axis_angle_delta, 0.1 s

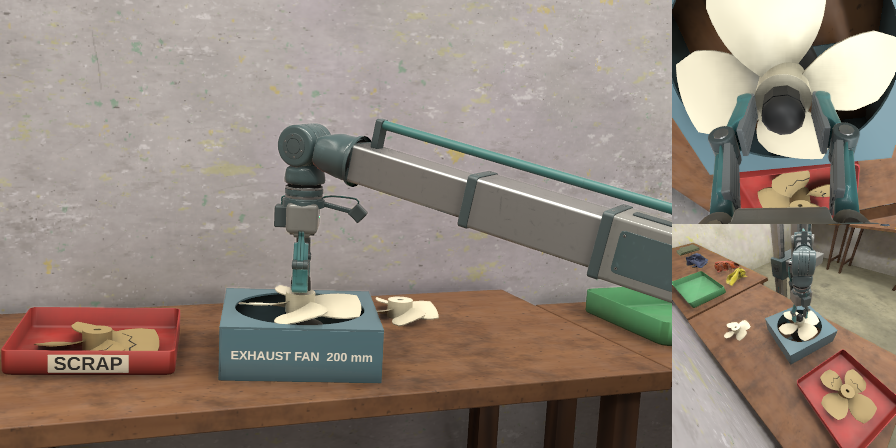R 549 -651 135, 0 0 -100, 40 92 0, 46. Base. Camera 1110 935 524, -36 -92 -17, -93 36 4

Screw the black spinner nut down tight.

position: 0.0 0.0 0.0; rotation: 0.00 0.00 1.00 35.5
base: 0.0 0.0 0.0
